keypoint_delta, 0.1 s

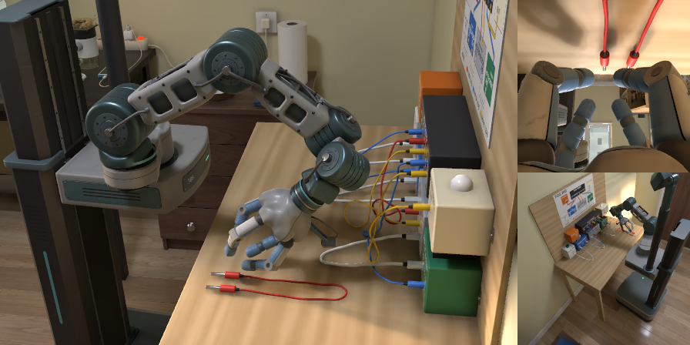R -62 703 1025, -70 71 12, -61 -50 -62, 38, tips 0 -29 158, 29 0 157, 0 28 157, -29 0 157. Base. Camera 1551, -2 47 88, 100 5 0

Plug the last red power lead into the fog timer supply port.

R498501500502503502497498497t500500500i500500500r500500500 B500500500
